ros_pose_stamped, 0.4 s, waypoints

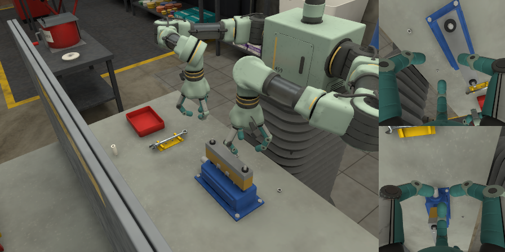R 434 -99 175, 0 0 -100, -82 58 0, 29, tips 0 -23 132, 20 11 133, -20 11 133. L 427 136 191, 1 0 -100, 100 5 1, 60, tips 0 38 140, 34 -19 140, -33 -19 140. Base. Camera 893 621 777, -40 -69 -60, -83 55 -7
right_pose: {position: {x: 0.4340, y: -0.0990, z: 0.1747}, orientation: {x: -0.460, y: 0.888, z: 0.002, w: 0.001}}
right_gripper: {position: 0.0294}
right_thumb: {thumb_x: 0.0000, thumb_y: -0.0227, thumb_z: 0.1324}
right_index: {index_x: 0.0197, index_y: 0.0112, index_z: 0.1327}
right_middle: {middle_x: -0.0196, middle_y: 0.0114, middle_z: 0.1326}
left_pose: {position: {x: 0.4272, y: 0.1360, z: 0.1911}, orientation: {x: 0.688, y: 0.726, z: 0.002, w: 0.004}}
left_gripper: {position: 0.0605}
left_thumb: {thumb_x: 0.0000, thumb_y: 0.0376, thumb_z: 0.1396}
left_index: {index_x: 0.0335, index_y: -0.0194, index_z: 0.1400}
left_middle: {middle_x: -0.0334, middle_y: -0.0191, middle_z: 0.1398}
base: {forward: 0.0000, left: 0.0000, turn_left: 0.000}

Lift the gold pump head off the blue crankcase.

right_pose: {position: {x: 0.4583, y: -0.1262, z: 0.1894}, orientation: {x: -0.262, y: 0.965, z: -0.001, w: 0.001}}
right_gripper: {position: 0.0292}
right_thumb: {thumb_x: 0.0000, thumb_y: -0.0226, thumb_z: 0.1324}
right_index: {index_x: 0.0198, index_y: 0.0114, index_z: 0.1326}
right_middle: {middle_x: -0.0193, middle_y: 0.0107, middle_z: 0.1325}
left_pose: {position: {x: 0.4588, y: 0.1081, z: 0.1916}, orientation: {x: 0.706, y: 0.708, z: 0.014, w: 0.017}}
left_thumb: {thumb_x: 0.0000, thumb_y: 0.0377, thumb_z: 0.1396}
left_index: {index_x: 0.0334, index_y: -0.0193, index_z: 0.1400}
left_middle: {middle_x: -0.0337, middle_y: -0.0197, middle_z: 0.1397}
base: {forward: 0.0001, left: 0.0000, turn_left: 0.000}
